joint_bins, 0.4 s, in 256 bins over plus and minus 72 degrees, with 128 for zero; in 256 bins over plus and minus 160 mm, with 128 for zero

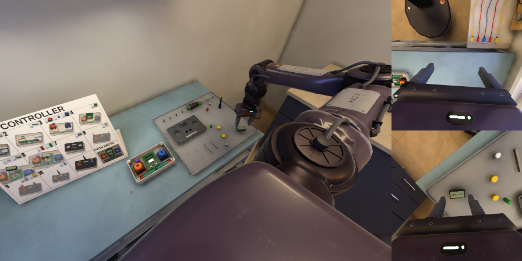R joints 91 102 -111 91 -71 0 117, 291 -591 59, 0 1 -100, 62 78 1, 55. L joints 150 67 -140 136 -80 19 137, 337 277 233, 0 0 -100, 24 97 0, 110. Torso joints 765. Base. Head -46 52. Camera 106 -56 650, 43 -44 -78, -72 -70 0

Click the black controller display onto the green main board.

127 127 126 127 132 128 129 127 128 128 128 128 128 128 128 255 128 128 128 128 128 128
